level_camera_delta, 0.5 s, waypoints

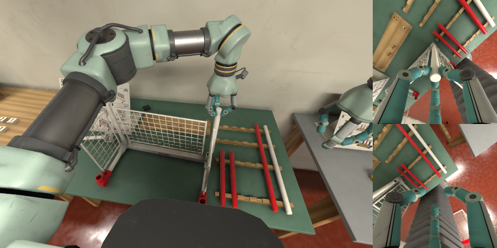R 378 316 251, -1 100 0, 21 0 -98, 44, tips 0 -30 146, 26 15 146, -26 15 147. L 111 363 408, 2 100 -1, 89 -2 -46, 14, tips 0 16 145, 13 -7 145, -12 -6 146. Base. Head 8 46. Camera 714, 0 72 69, 100 0 0

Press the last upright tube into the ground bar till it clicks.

R498499500500500499500t500499500i500500500m501501499 L497516503501500503486t500482490i479513485m521513485
